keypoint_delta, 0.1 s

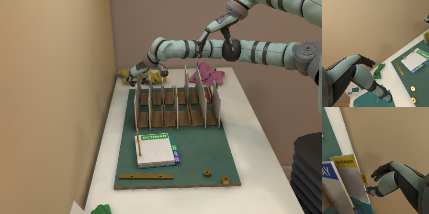R -112 605 1475, -5 86 51, -99 2 -14, 26, tips 13 20 105, 20 59 105, 5 59 105. L 148 356 1088, 0 100 0, 97 0 23, 81, tips 13 10 103, 18 -89 104, 3 -90 105. Base. Camera 800, -1 44 90, 100 3 0

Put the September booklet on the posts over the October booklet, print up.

R488503518503509483511507491t500500500i500501500m500500500 L500500500
